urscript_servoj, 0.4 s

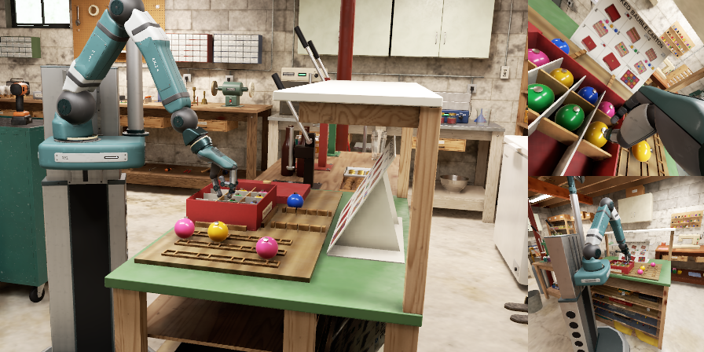R joints -57 28 127 -14 0, 314 426 945, 2 3 -100, 54 84 3, 6, tips 15 32 124, 15 62 125, 7 43 73. Torso joints 689. Base. Camera 1797 217 1308, -96 21 -20, 21 98 3
servoj([-1.0027, 0.4832, 2.2215, -0.2431, 0.0000])
rq_move(240)
set_thumb([0.015, 0.032, 0.124])
set_index([0.015, 0.062, 0.125])
set_middle([0.007, 0.043, 0.073])
set_torso([0.689])
set_base([0.000, 0.000, 0.0000])

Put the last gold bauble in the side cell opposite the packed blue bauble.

servoj([-1.0030, 0.4645, 2.2216, -0.2238, 0.0002])
rq_move(239)
set_middle([0.006, 0.044, 0.074])
set_base([0.000, 0.000, -0.0002])
